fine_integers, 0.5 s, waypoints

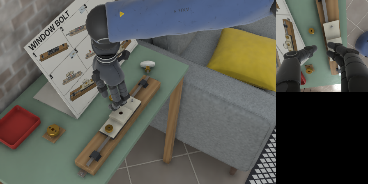R 691 -750 95, 1 0 -100, -80 60 -1, 30, tips 0 -26 176, 15 26 179, -15 26 178. Base. Camera 466 -67 992, 12 -62 -77, -98 -19 0
69107,-75048,9504,-14051,27984,-67,2963,0,-2638,17627,1517,2594,17859,-1517,2558,17759,0,0,0

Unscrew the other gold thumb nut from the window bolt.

68460,-71834,9404,115,31365,68,2963,0,-2667,17635,1517,2582,17877,-1517,2594,17770,-6,-2,1
